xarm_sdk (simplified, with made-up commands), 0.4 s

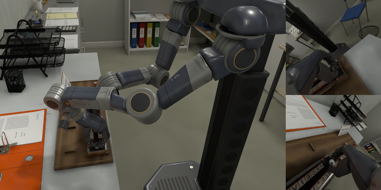R 491 -80 799, 0 0 -100, 47 -88 0, 17, tips 14 31 124, 24 63 125, 7 62 125, -10 43 56, -22 42 50. L 488 98 800, 0 -1 -100, 100 -6 0, 16, tips 15 -31 124, 24 -63 125, 6 -61 125, -10 -43 56, -22 -41 51. Base. Camera 481 807 1461, -19 -82 -54, -98 20 4
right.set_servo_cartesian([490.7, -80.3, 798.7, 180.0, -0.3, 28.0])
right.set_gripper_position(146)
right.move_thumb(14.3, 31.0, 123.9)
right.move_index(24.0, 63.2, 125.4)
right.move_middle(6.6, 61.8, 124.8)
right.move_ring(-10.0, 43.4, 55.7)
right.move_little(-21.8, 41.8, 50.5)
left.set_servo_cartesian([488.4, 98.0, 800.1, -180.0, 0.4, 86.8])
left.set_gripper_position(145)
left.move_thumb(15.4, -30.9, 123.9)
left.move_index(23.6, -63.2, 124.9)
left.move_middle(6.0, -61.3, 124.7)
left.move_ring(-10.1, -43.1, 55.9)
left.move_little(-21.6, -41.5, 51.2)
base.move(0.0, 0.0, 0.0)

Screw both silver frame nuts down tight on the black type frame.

right.set_servo_cartesian([490.9, -78.9, 798.9, 180.0, 0.0, 28.3])
right.set_gripper_position(28)
right.move_thumb(14.6, 31.2, 123.7)
right.move_index(24.1, 63.1, 125.1)
right.move_middle(6.4, 61.9, 124.8)
right.move_ring(-10.1, 43.0, 55.7)
right.move_little(-21.4, 41.8, 50.5)
left.set_servo_cartesian([487.8, 98.5, 799.4, -180.1, 0.0, 86.7])
left.set_gripper_position(30)
left.move_thumb(15.4, -31.3, 124.0)
left.move_index(23.7, -63.2, 124.9)
left.move_middle(5.5, -61.5, 124.9)
left.move_ring(-10.1, -42.8, 55.9)
left.move_little(-21.2, -41.5, 51.2)
base.move(0.1, -0.1, 0.0)
